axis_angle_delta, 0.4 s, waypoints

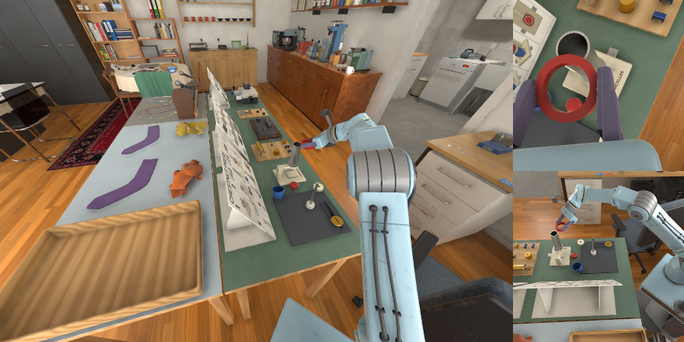R 689 356 1028, 17 79 -58, 98 -21 -1, 58. Base. Camera 11 228 1426, 64 39 -67, 52 -86 0

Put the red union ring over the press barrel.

position: 0.9 4.6 -1.2; rotation: -0.92 -0.01 0.39 0.1; gripper: 4.8
base: 0.0 0.0 0.0
